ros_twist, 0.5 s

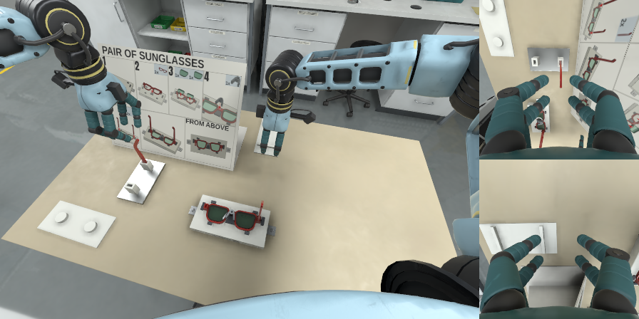R 496 -169 75, 0 0 -100, -92 40 0, 52, tips 19 -34 131, 19 34 131, -19 34 131, -19 -34 131. L 501 198 189, 0 0 -100, 92 -40 0, 30, tips 19 23 131, 19 -23 131, -19 -23 131, -19 23 131. Base. Camera 126 -12 534, 57 -9 -81, -16 -99 0

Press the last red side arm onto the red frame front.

right_twist: {linear: {x: 0.000, y: 0.000, z: 0.000}, angular: {x: 0.00, y: 0.00, z: 0.00}}
right_gripper: {position: 0.052}
right_thumb: {thumb_x: 0.000, thumb_y: 0.000, thumb_z: 0.000}
right_index: {index_x: 0.000, index_y: 0.000, index_z: 0.000}
right_middle: {middle_x: 0.000, middle_y: 0.000, middle_z: 0.000}
right_ring: {ring_x: 0.000, ring_y: 0.000, ring_z: 0.000}
left_twist: {linear: {x: 0.000, y: -0.017, z: -0.097}, angular: {x: 0.00, y: 0.00, z: -0.03}}
left_gripper: {position: 0.019}
left_thumb: {thumb_x: 0.000, thumb_y: -0.010, thumb_z: 0.000}
left_index: {index_x: 0.000, index_y: 0.010, index_z: 0.000}
left_middle: {middle_x: 0.000, middle_y: 0.010, middle_z: 0.000}
left_ring: {ring_x: 0.000, ring_y: -0.010, ring_z: 0.000}
cmd_vel: {linear: {x: 0.000, y: 0.000}, angular: {z: 0.000}}
